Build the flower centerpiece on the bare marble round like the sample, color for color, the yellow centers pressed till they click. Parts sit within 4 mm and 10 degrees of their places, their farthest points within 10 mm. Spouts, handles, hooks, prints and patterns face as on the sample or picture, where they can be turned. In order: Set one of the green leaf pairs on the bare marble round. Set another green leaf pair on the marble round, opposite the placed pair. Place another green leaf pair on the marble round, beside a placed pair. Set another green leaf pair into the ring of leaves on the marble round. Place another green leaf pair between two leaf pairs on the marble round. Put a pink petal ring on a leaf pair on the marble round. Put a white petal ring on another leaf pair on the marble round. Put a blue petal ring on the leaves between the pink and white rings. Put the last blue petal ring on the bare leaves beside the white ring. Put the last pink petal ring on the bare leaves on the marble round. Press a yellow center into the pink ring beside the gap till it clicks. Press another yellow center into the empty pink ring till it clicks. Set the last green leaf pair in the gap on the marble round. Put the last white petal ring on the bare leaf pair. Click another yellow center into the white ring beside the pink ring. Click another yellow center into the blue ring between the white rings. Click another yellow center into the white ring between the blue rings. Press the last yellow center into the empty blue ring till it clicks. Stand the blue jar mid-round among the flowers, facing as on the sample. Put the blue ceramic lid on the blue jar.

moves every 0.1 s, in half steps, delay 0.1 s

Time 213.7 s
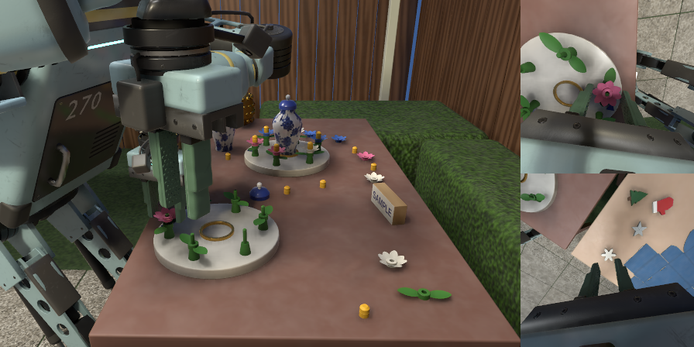C524 R483548340501600500579499438027e411514320 L456601427500600500407500536049e505534485

hold
hold
L500502500500500500509
hold
hold
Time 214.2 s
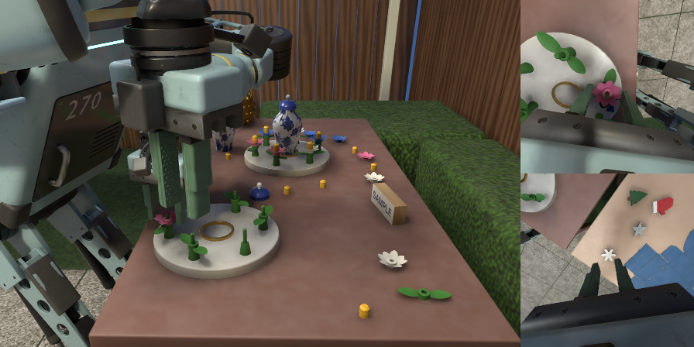C524 R483548340501600500579499438027e411514320 L456602427500600500407500536049e505534485

hold
L500494500
L500476500
L509462505500498500500
L534464519
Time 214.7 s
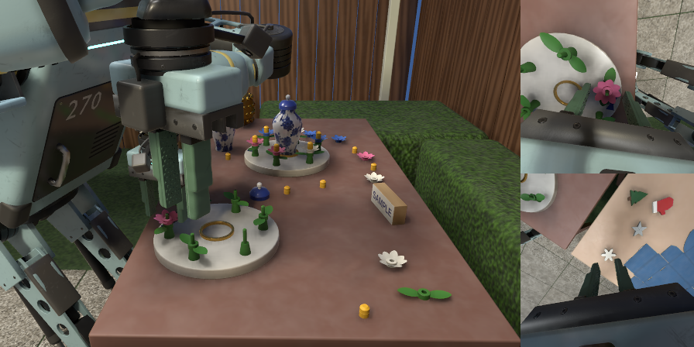C524 R483548340501600500579499438027e411514320 L457598427500600500407500536058e506532486

L560476536500498500504
L578488548500496500500e532476582
L588496555500496500500
L588502556500496500500
L589502558500496500500
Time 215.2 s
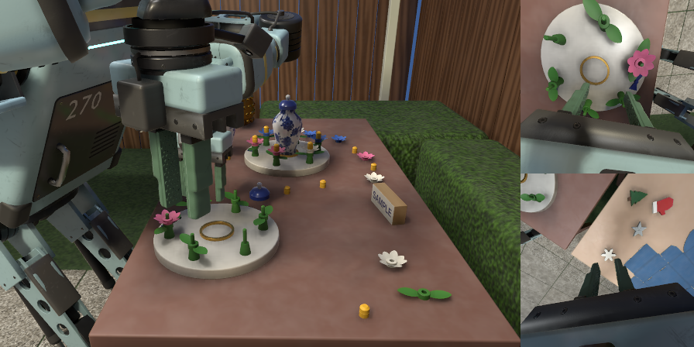C524 R483548340501600500579499438027e411514320 L475594438499600499406500533062e512528502

L591502558502496499500
L588500556502494499500
L588500556
L589500558500496500500
L589502558500496500500e492492570
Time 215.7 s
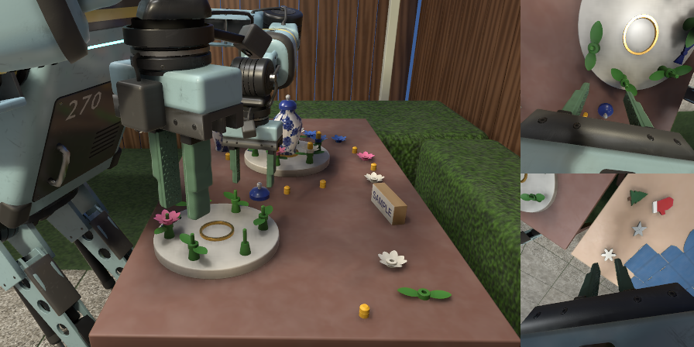C524 R483548340501600500579499438027e411514320 L499594453499600499404500530062e514527526

L590504556499496498500e490490560
L590506556501496497500e490494554
L588508555502496499500e489500548
L588510556500496500500e489502541
L588512556500496500500
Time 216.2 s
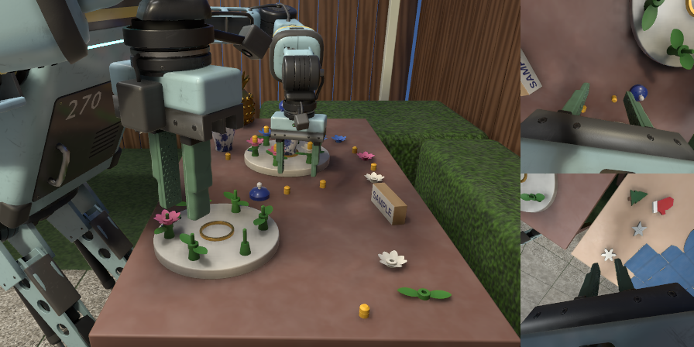C524 R483548340501600500579499438027e411514320 L525596470500600499403500525062e511526544

L587516557500496500500
L588518556500496500500
L588520555499496498500
L586522555501496497500
L586524555502496499500e500510496
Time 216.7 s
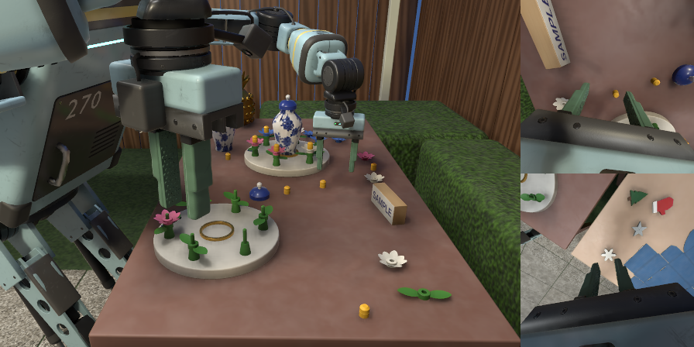C524 R483548340501600500579499438027e411514320 L549601485500600499402500522062e509529549

L587524553e505510485
L587524548499498498500e506514478
L580522542499496498500
L563520532
L541518520
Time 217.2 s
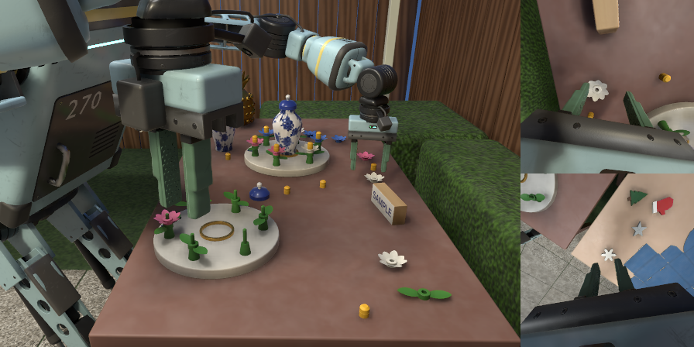C524 R483548340501600500579499438027e411514320 L569606496500600498402500519062e510532544

L518510508
L505502502
hold
hold
L499512498
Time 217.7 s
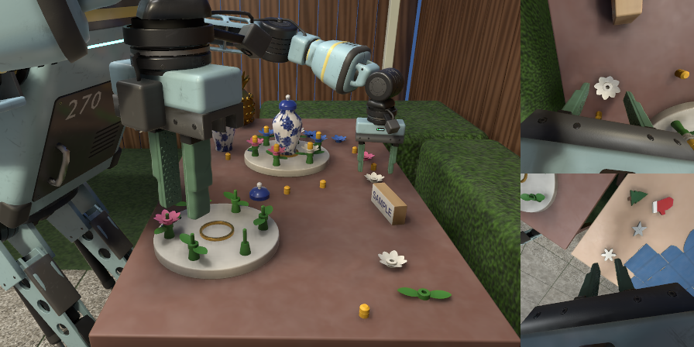C524 R483548340501600500579499438027e411514320 L573608498500600498402501519062e511534541

L499526498
L500530500
L501522502
L500510500
hold
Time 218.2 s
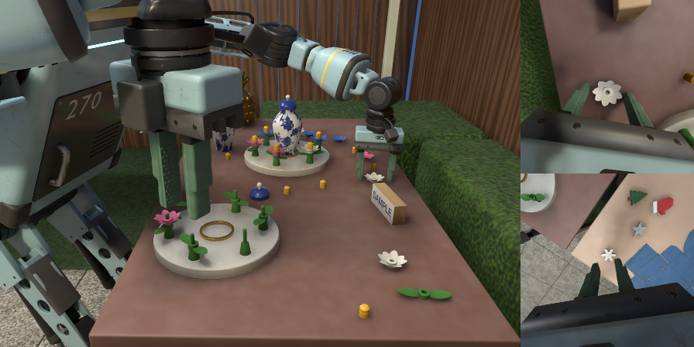C524 R483548340501600500579499438027e411514320 L573614498500600498402501519062e511537539

hold
L500502500500500500485
hold
L500500500
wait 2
L500500500500500500497
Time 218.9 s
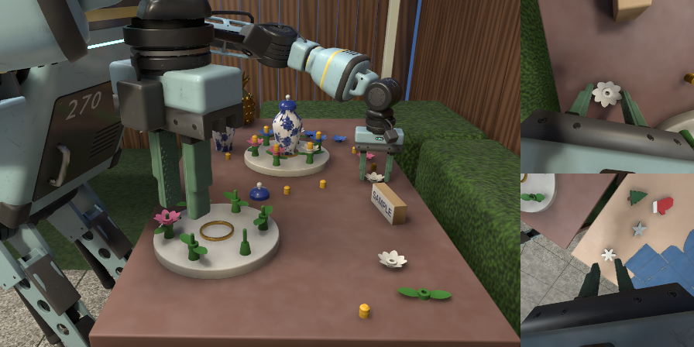C524 R483548340501600500579499438027e411514320 L573614498500600498402501519049e511537539

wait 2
L500486500
L497470499
L478462488500506500500
L455466475500514500500e497470529
L433472463500522500500
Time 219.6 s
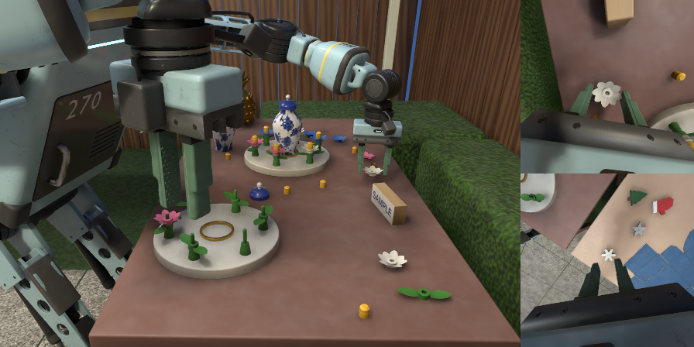C524 R483548340501600500579499438027e411514320 L569608496500600498403501522049e511534542

L419478456500526500500
L413484452501528502500
L413486452501530502500
L413486452500530500500
L413484452500528500500e502484499
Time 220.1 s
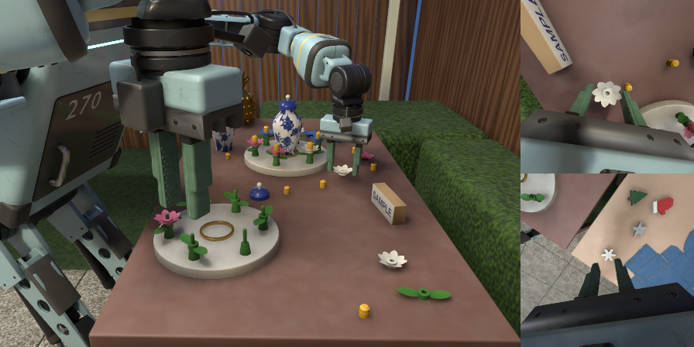C524 R483548340501600500579499438027e411514320 L547603484500600499411501546049e509529549

L409484449501530502500
L412484450501530502500
L412484450498530501500
L413484452498528501500
L410486451501528502500
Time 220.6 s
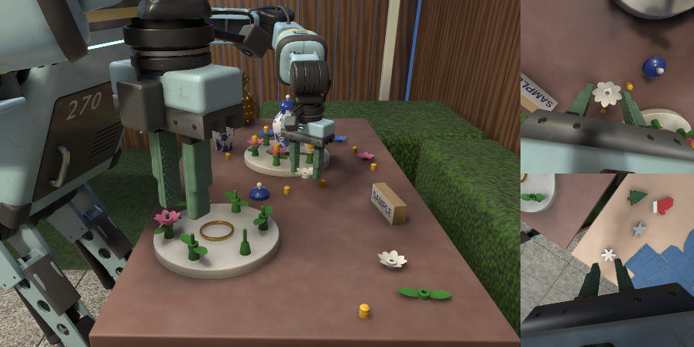C524 R483548340501600500579499438027e411514320 L523599471501600499427501569049e510527546

L410486451501530502500e512490456
L410484451500530500500
L413484452500528500500
L415486451501528502500
L419490456501526502500
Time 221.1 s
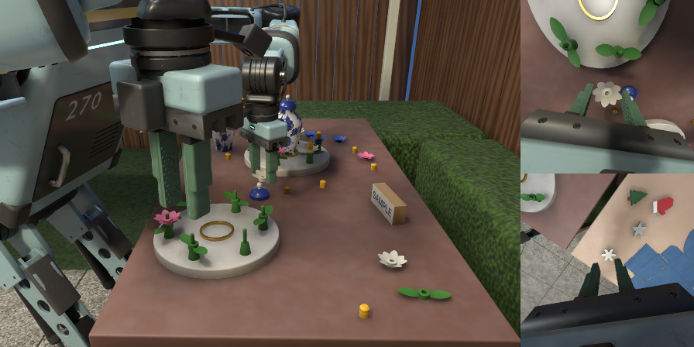C524 R483548340501600500579499438027e411514320 L499594458500600500448500586049e513525534

L436500466498520501500
L458512476498512501500
L478512489
hold
hold
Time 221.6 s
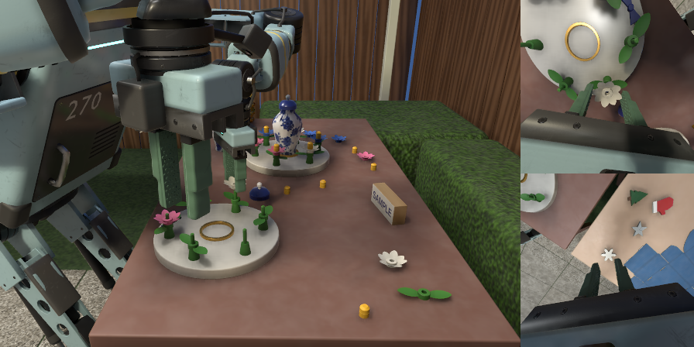C524 R483548340501600500579499438027e411514320 L487595452500600500459500591049e514527523

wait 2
L502504499
L502508499
L500510500500502500500
L498510501
L500512500
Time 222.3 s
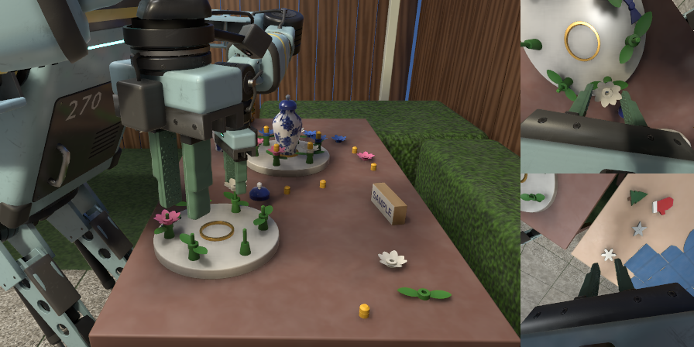C524 R483548340501600500579499438027e411514320 L487597452500600499460500592049e514528523

L500512500
L500512500e500496494
L500512500e500496494
L500510500e499504498
L500510500
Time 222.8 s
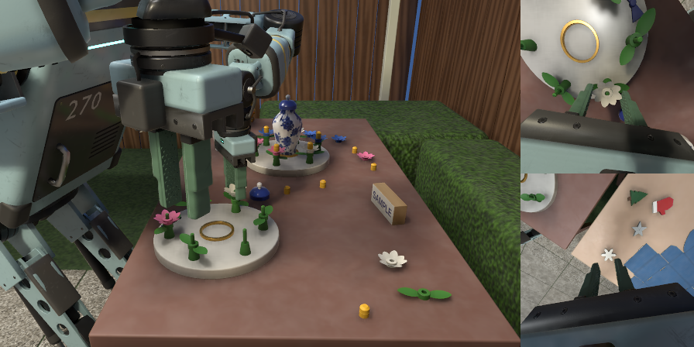C524 R483548340501600500579499438027e411514320 L487600452500600499460500592049e514528522

L500510500
hold
L500502500
hold
hold
L500502500500500500509
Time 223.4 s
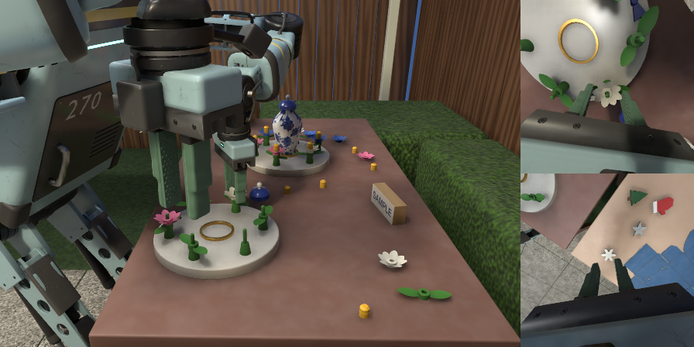C524 R483548340501600500579499438027e411514320 L487602452500600499460500592049e514530522

hold
hold
hold
L500494500
L500476500
L509462505500498500500
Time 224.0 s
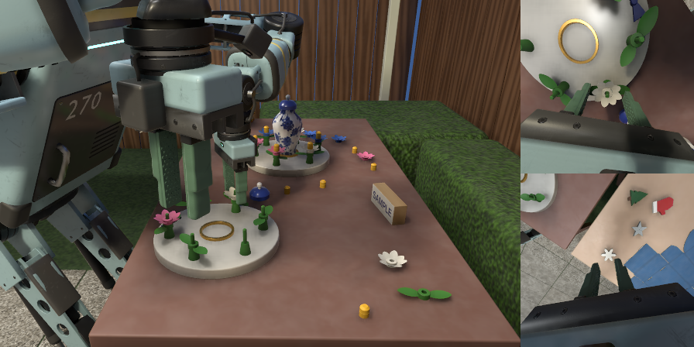C524 R483548340501600500579499438027e411514320 L487601452500600499460500592058e514530522

L528462525
L550468547500496500504
L565478564500494500500
L571484572500492500500
L573486576502492499500e480482588
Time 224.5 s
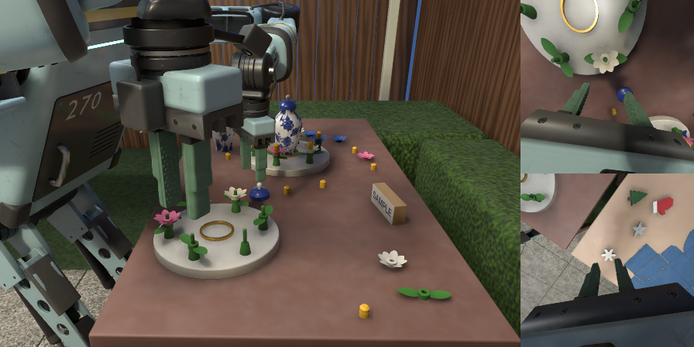C524 R483548340501600500579499438027e411514320 L498593462500600499457501590062e513524535

L573488576502492499500e476484579
L572488574500492500500e473490576
L573488576500492500500e472494568
L573488576502494499500e471494562
L572488579502494499500e471494555
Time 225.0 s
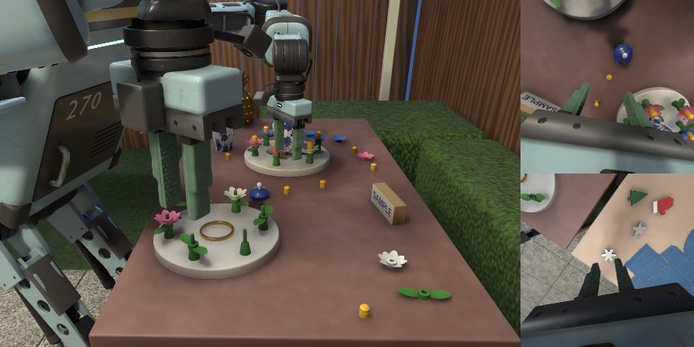C524 R483548340501600500579499438027e411514320 L518589483500600499450501587062e506521556

L567490583500492500500e468496554
L561494585500492500500e469498550
L556494587500494500500
L551498591502494499500
L547500593502494499500
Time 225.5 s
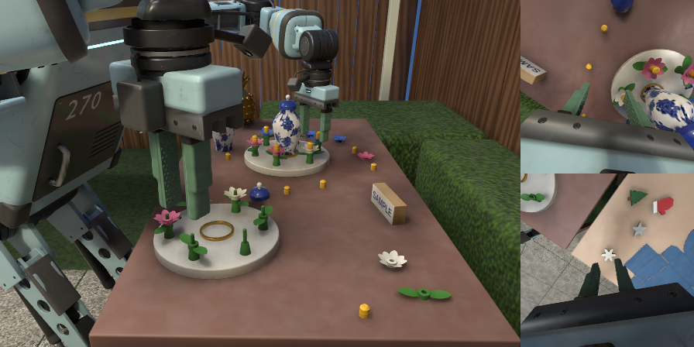C524 R483548340501600500579499438027e411514320 L535587505500600499445501584062e498521571

L542504597500494500500
L537508599500494500500
L530510598502494499500e468500533
L526514600501494497500e464500534
L522516601499494498500e464504532
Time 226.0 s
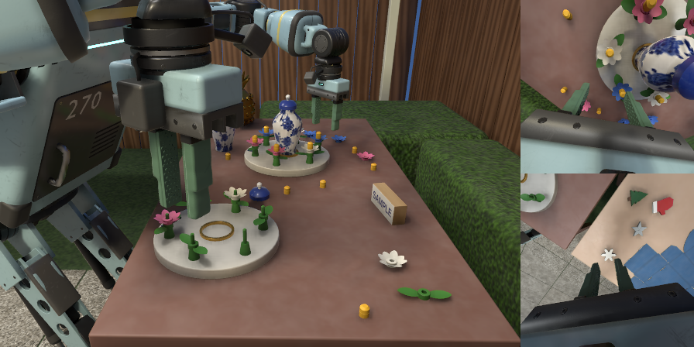C524 R483548340501600500579499438027e411514320 L545589531500600499441501580062e489522581

L513524600
L506528599500496500500
L498536598502494499500
L492538596
L485544595500496500500
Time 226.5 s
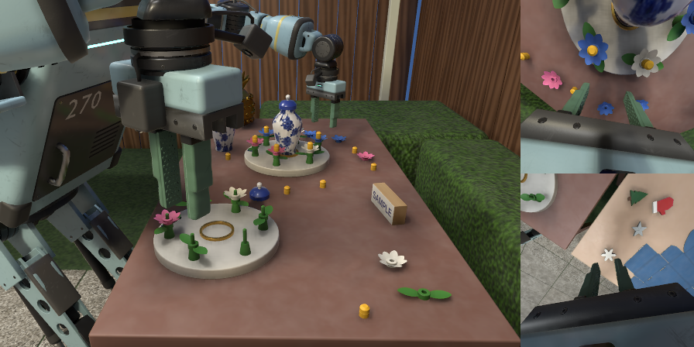C524 R483548340501600500579499438027e411514320 L547596558501600499437501577062e479524589

L482544592500496500500
L482538592500496500500
L484532587500496500500
L487526568
L489518548
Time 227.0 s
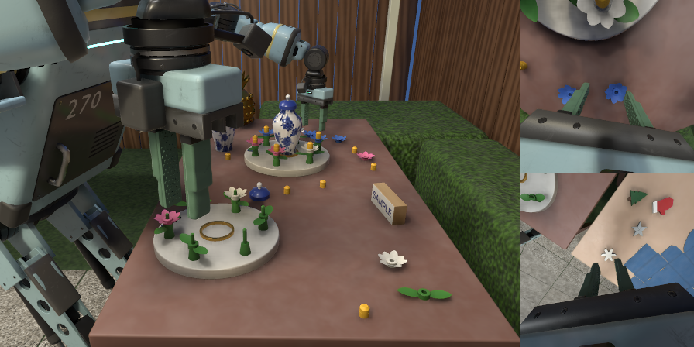C524 R483548340501600500579499438027e411514320 L543607584501600498434502575062e471527594

L495508524
hold
hold
hold
hold
L499514498
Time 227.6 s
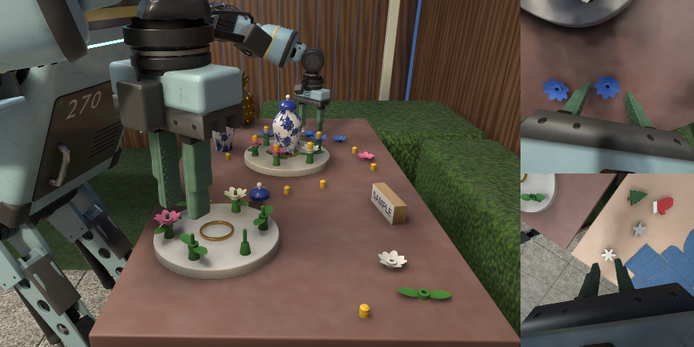C524 R483548340501600500579499438027e411514320 L542608587501600498434502575062e470527595

L499526498
L500528500
L500522500
L500514500
hold
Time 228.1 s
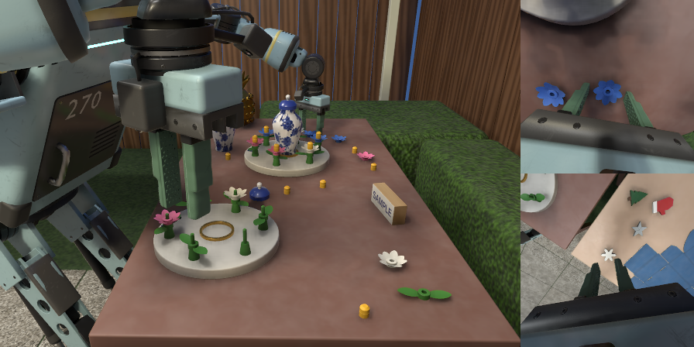C524 R483548340501600500579499438027e411514320 L542614586501600498434502575062e471528594

hold
L500500500500500500485
hold
hold
hold
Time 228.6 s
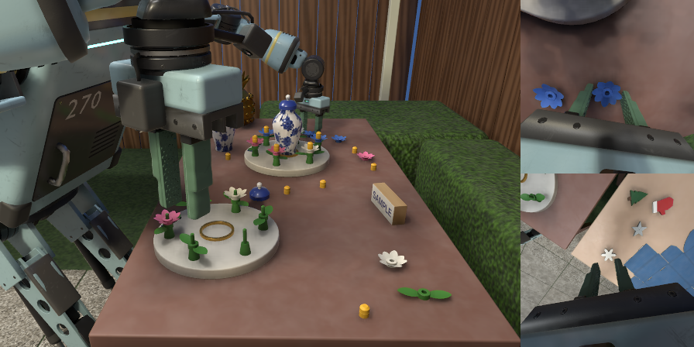C524 R483548340501600500579499438027e411514320 L542614586501600498434502575049e472528594

hold
L500500500500500500497
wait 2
L500486500
L501468497
L506446484500502500500
L513432462500504500500
L519436436500506500500
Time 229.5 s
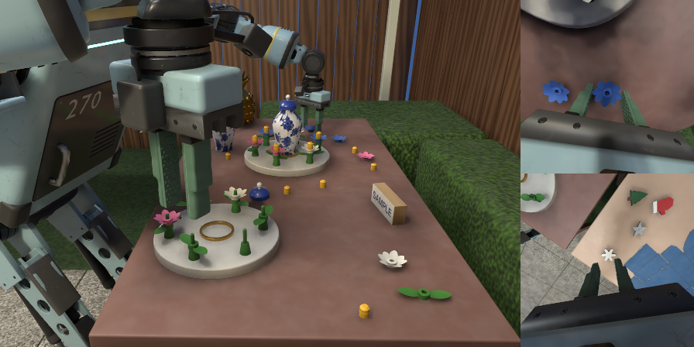C524 R483548340501600500579499438027e411514320 L543606584501600498435502576049e470526595

L522450411500508500500e527488487
L523464399500508500500e538488478
L526468396500508500500e545486473
L522472396501506502500e547492467
L515472394500506500500e546494466
